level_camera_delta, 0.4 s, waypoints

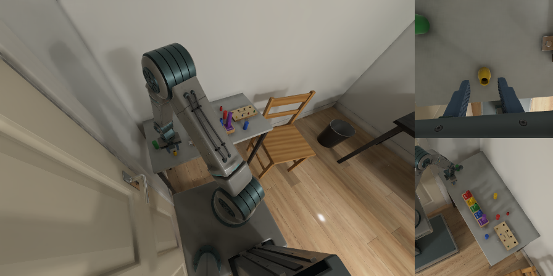R -198 716 413, 1 100 0, 92 0 39, 40. Base. Head -19 55. Camera 775, 0 82 57, 100 0 0

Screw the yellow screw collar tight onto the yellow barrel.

R502542500 B500500500 E502500
